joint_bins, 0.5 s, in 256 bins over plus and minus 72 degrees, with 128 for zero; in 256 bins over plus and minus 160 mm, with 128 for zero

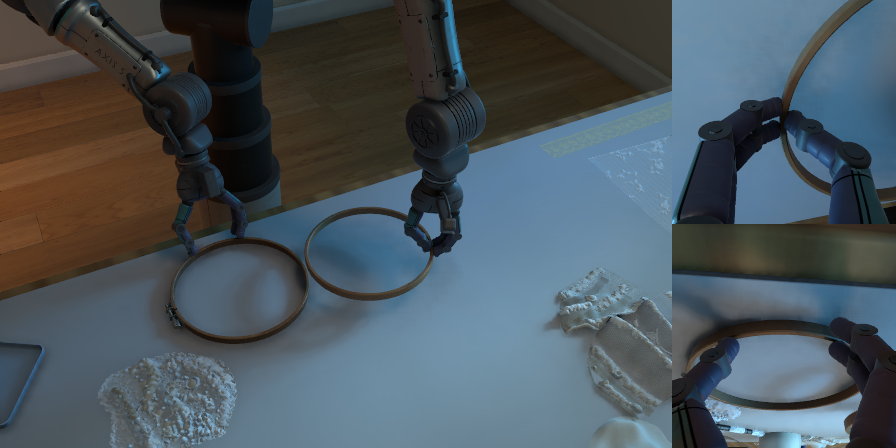R joints 88 -17 55 70 -95 -41 -49, 322 137 19, 22 26 -94, -81 59 -3, 50, tips 0 -31 96, 8 30 97, -8 30 97. L joints 123 28 -27 99 25 -21 48, 270 396 41, 2 2 -100, 31 -95 -1, 0, tips 0 5 95, 8 -5 96, -8 -5 96. Torso joints 286. Camera 880 485 625, -70 -24 -67, -33 95 0

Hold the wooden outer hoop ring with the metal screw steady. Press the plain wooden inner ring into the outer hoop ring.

128 128 128 128 128 128 128 154 128 128 128 128 128 128 128 128 128 126 93 140 130 141 130 152 0 128 128 128 128 128 128 128 128 128 128
